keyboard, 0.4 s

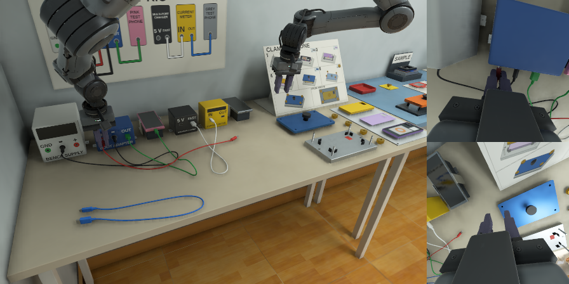R 270 395 1050, -3 99 17, 99 0 17, 29. L -358 488 798, -9 98 19, 91 0 41, 10. Base. Camera 543, 1 52 85, 100 -1 0

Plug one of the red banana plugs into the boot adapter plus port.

L> a2 w4 x10
